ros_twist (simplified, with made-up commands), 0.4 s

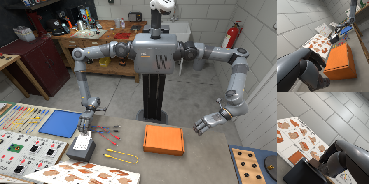R 549 -390 104, 84 -5 -54, 54 11 83, 0, tips 16 40 122, 24 51 124, 6 53 124, -12 46 120. L 490 277 156, 17 -34 -93, -44 82 -38, 31, tips 17 -23 123, 26 -71 125, 6 -70 124, -15 -71 121. Base. Camera 907 23 831, -70 -13 -70, -14 99 -4

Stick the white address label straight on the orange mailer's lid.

right_twist: {linear: {x: -0.037, y: 0.001, z: 0.152}, angular: {x: 0.00, y: 0.00, z: 0.00}}
right_gripper: {position: 0.000}
right_thumb: {thumb_x: 0.002, thumb_y: 0.006, thumb_z: -0.001}
right_index: {index_x: 0.000, index_y: 0.000, index_z: 0.000}
right_middle: {middle_x: 0.000, middle_y: -0.003, middle_z: -0.002}
right_ring: {ring_x: 0.000, ring_y: 0.000, ring_z: 0.000}
left_twist: {linear: {x: 0.000, y: 0.000, z: 0.000}, angular: {x: 0.00, y: 0.00, z: 0.00}}
left_gripper: {position: 0.031}
left_thumb: {thumb_x: 0.000, thumb_y: 0.000, thumb_z: 0.000}
left_index: {index_x: 0.000, index_y: 0.000, index_z: 0.000}
left_middle: {middle_x: 0.000, middle_y: 0.000, middle_z: 0.000}
left_ring: {ring_x: 0.000, ring_y: 0.000, ring_z: 0.000}
cmd_vel: {linear: {x: 0.000, y: 0.000}, angular: {z: -0.002}}
